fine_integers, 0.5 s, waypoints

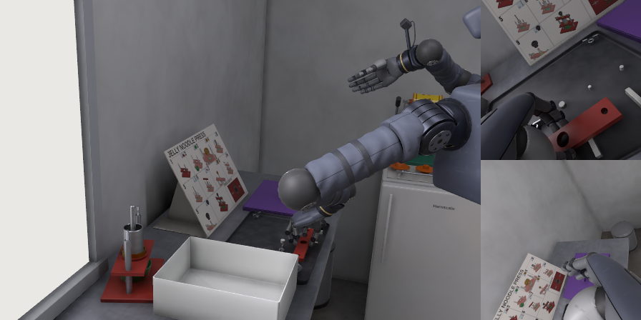R 458 109 503, 38 84 -38, 81 -50 -30, 96, tips 15 -12 123, 21 106 124, 4 106 125, -13 107 122, -28 104 102. L 387 306 29, 7 -8 -99, -73 -69 1, 28, tips 15 -26 124, 24 -69 125, 5 -69 125, -9 -40 59, -21 -40 54. Base. Camera -732 1150 711, 84 -46 -30, -47 -88 4
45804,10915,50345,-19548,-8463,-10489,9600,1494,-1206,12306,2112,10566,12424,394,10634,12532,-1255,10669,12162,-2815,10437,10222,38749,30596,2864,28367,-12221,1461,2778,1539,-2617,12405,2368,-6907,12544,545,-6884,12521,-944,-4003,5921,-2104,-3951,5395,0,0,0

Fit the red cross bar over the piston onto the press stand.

45792,10821,50426,-19546,-8463,-10493,9600,1492,-1200,12307,2112,10562,12425,393,10631,12533,-1256,10666,12164,-2815,10434,10224,39591,34946,10711,28409,-12234,1288,1357,1906,-5936,11041,2169,-5103,12022,509,-5102,11821,-1040,-4170,5669,-2126,-4118,5082,-29,0,4
